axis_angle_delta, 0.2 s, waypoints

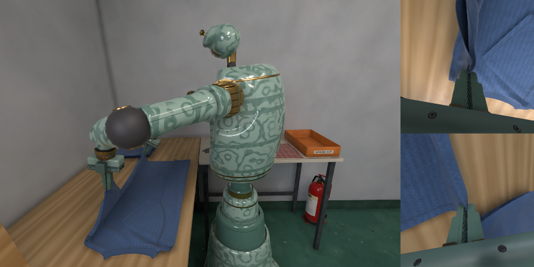R 616 -148 878, 49 11 -86, 84 19 51, 4. L 468 345 968, 13 3 -99, -97 -22 -14, 3. Base. Camera -37 847 1357, 25 -92 -31, -97 -25 -4

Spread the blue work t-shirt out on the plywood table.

right position: 1.6 0.3 0.0; rotation: 0.06 -1.00 -0.05 0.2; gripper: 0.6
left position: 0.0 0.0 0.0; gripper: 0.5
base: -1.4 -0.2 0.0
